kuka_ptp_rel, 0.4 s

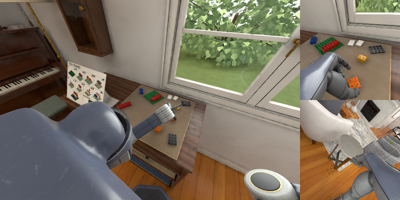R joints -13 69 42 96 -102 -115 46, 365 -418 1014, 2 -1 -100, -65 -76 -1, 96, tips 15 -12 123, 21 106 124, 4 106 125, -13 107 122, -28 104 102. L joints 73 25 -80 119 -5 -87 84, 484 281 844, 44 -23 -87, -48 -88 -1, 35, tips 15 -13 125, 15 -81 126, 6 -44 74, -10 -40 66, -22 -39 60. Torso joints 502. Base. Head 48 43. Camera 88 62 1369, 49 55 -68, 75 -67 0

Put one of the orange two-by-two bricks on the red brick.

L: PTP_REL {A1 1.19, A2 -1.25, A3 -1.58, A4 -0.23, A5 -0.61, A6 0.99, A7 -0.68}
L: GRIP(34.9)
